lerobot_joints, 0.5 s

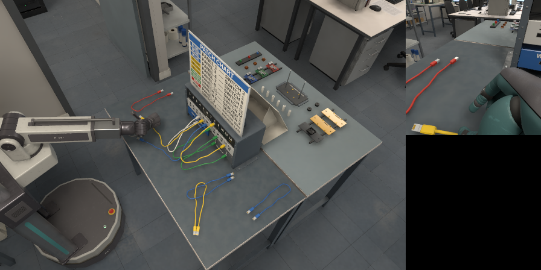R joints 38 79 100 52 -65 -32, 634 -235 69, 11 60 -79, 99 -17 1, 9, tips 15 28 122, 15 68 123, 7 36 86, -9 31 78, -18 32 71. Torso joints 704. Base. Camera 26 -1199 1400, 44 40 -80, 67 -74 0
{"j1.pos": 37.7, "j2.pos": 79.3, "j3.pos": 99.7, "j4.pos": 52.3, "j5.pos": -65.2, "j6.pos": -32.2, "grip.pos": 10, "thumb_x.pos": 15.3, "thumb_y.pos": 27.7, "thumb_z.pos": 121.6, "index_x.pos": 15.2, "index_y.pos": 67.8, "index_z.pos": 122.6, "middle_x.pos": 6.6, "middle_y.pos": 36.4, "middle_z.pos": 86.4, "ring_x.pos": -8.6, "ring_y.pos": 31.4, "ring_z.pos": 78.4, "little_x.pos": -18.4, "little_y.pos": 32.1, "little_z.pos": 70.8, "t1.pos": 703.8, "forward.pos": 0.0, "left.pos": 0.0, "turn_left.pos": 0.0}

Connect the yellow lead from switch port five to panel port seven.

{"j1.pos": 36.8, "j2.pos": 78.8, "j3.pos": 112.2, "j4.pos": 51.8, "j5.pos": -73.2, "j6.pos": -38.8, "grip.pos": 11, "thumb_x.pos": 15.2, "thumb_y.pos": 27.7, "thumb_z.pos": 121.6, "index_x.pos": 15.2, "index_y.pos": 67.9, "index_z.pos": 122.6, "middle_x.pos": 6.6, "middle_y.pos": 36.4, "middle_z.pos": 86.8, "ring_x.pos": -8.6, "ring_y.pos": 31.6, "ring_z.pos": 78.3, "little_x.pos": -17.7, "little_y.pos": 32.4, "little_z.pos": 71.0, "t1.pos": 703.8, "forward.pos": 0.1, "left.pos": 0.0, "turn_left.pos": 0.0}
